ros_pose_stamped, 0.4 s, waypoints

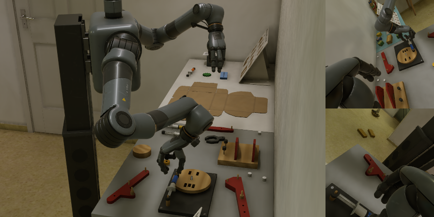R 216 -274 111, 5 -2 -100, -92 38 -5, 30, tips 16 24 123, 26 70 125, 6 70 125, -13 40 66. L 459 113 362, 0 1 -100, 4 100 1, 96, tips 17 13 122, 29 -106 123, 6 -107 125, -13 -40 67. Base. Camera 7 -1514 907, 13 90 -41, 99 -15 -1
right_pose: {position: {x: 0.2161, y: -0.2741, z: 0.1106}, orientation: {x: -0.556, y: 0.830, z: -0.022, w: 0.016}}
right_gripper: {position: 0.0296}
right_thumb: {thumb_x: 0.0164, thumb_y: 0.0238, thumb_z: 0.1232}
right_index: {index_x: 0.0256, index_y: 0.0699, index_z: 0.1248}
right_middle: {middle_x: 0.0056, middle_y: 0.0699, middle_z: 0.1249}
right_ring: {ring_x: -0.0131, ring_y: 0.0402, ring_z: 0.0664}
left_pose: {position: {x: 0.4594, y: 0.1130, z: 0.3620}, orientation: {x: 0.021, y: 1.000, z: 0.003, w: 0.001}}
left_gripper: {position: 0.0960}
left_thumb: {thumb_x: 0.0168, thumb_y: 0.0129, thumb_z: 0.1219}
left_index: {index_x: 0.0291, index_y: -0.1060, index_z: 0.1235}
left_middle: {middle_x: 0.0056, middle_y: -0.1069, middle_z: 0.1246}
left_ring: {ring_x: -0.0131, ring_y: -0.0400, ring_z: 0.0666}
base: {forward: 0.0000, left: 0.0000, turn_left: 0.000}

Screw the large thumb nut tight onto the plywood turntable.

right_pose: {position: {x: 0.2297, y: -0.2509, z: 0.1156}, orientation: {x: -0.533, y: 0.845, z: 0.021, w: 0.035}}
right_gripper: {position: 0.0355}
right_thumb: {thumb_x: 0.0164, thumb_y: 0.0208, thumb_z: 0.1242}
right_index: {index_x: 0.0256, index_y: 0.0729, index_z: 0.1248}
right_middle: {middle_x: 0.0056, middle_y: 0.0729, middle_z: 0.1249}
right_ring: {ring_x: -0.0134, ring_y: 0.0405, ring_z: 0.0655}
left_pose: {position: {x: 0.4597, y: 0.1129, z: 0.3616}, orientation: {x: 0.019, y: 1.000, z: 0.002, w: 0.000}}
left_thumb: {thumb_x: 0.0168, thumb_y: 0.0126, thumb_z: 0.1220}
left_ring: {ring_x: -0.0130, ring_y: -0.0400, ring_z: 0.0665}
